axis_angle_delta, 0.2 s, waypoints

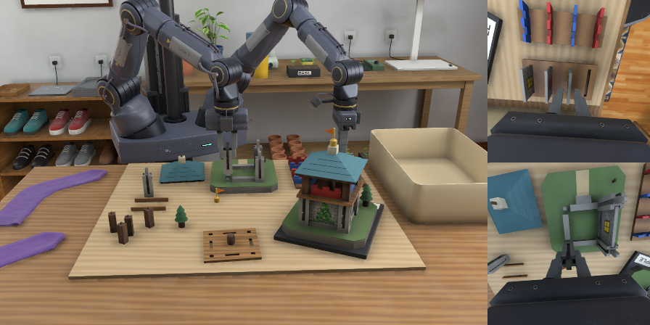R 519 19 117, 0 0 -100, 35 94 -1, 23. L 543 371 87, 0 0 -100, -93 36 0, 21. Base. Camera 1653 -374 588, -86 33 -38, 37 93 -2

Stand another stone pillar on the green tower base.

right position: -0.1 -0.1 0.0; gripper: 0.0
left position: 0.0 0.0 0.0
base: 0.0 0.0 0.0
